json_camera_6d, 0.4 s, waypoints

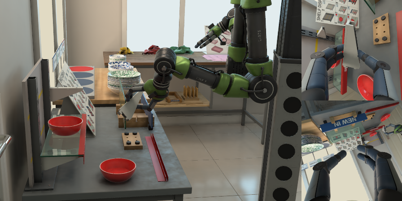R 249 -285 1986, -75 61 -26, 29 -4 -95, 25, tips 0 -22 145, 12 21 146, -12 20 146. L -62 8 1464, -69 39 61, 63 74 24, 26, tips 0 19 144, 12 -23 146, -12 -26 145. Base. Camera 591, 2 -96 -28
{"right": {"position": [0.249, -0.285, 1.986], "rotation": [0.596, 0.789, 0.151, 0.294, -0.040, -0.955], "gripper": 0.025, "thumb": [0.000, -0.022, 0.145], "index": [0.012, 0.021, 0.146], "middle": [-0.012, 0.020, 0.146]}, "left": {"position": [-0.062, 0.008, 1.464], "rotation": [0.354, -0.546, 0.759, 0.630, 0.739, 0.238], "gripper": 0.026, "thumb": [0.000, 0.019, 0.144], "index": [0.012, -0.023, 0.146], "middle": [-0.012, -0.026, 0.145]}, "base": [0.000, 0.000, 0.000]}

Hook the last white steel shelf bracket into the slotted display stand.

{"right": {"position": [0.248, -0.228, 2.002], "rotation": [0.596, 0.789, 0.151, 0.294, -0.039, -0.955], "gripper": 0.025, "thumb": [0.000, -0.022, 0.145], "index": [0.012, 0.021, 0.146], "middle": [-0.012, 0.020, 0.146]}, "left": {"position": [-0.062, 0.065, 1.480], "rotation": [0.354, -0.546, 0.760, 0.629, 0.740, 0.238], "gripper": 0.011, "thumb": [0.000, -0.003, 0.135], "index": [0.012, -0.003, 0.138], "middle": [-0.012, -0.005, 0.138]}, "base": [0.000, 0.000, 0.000]}
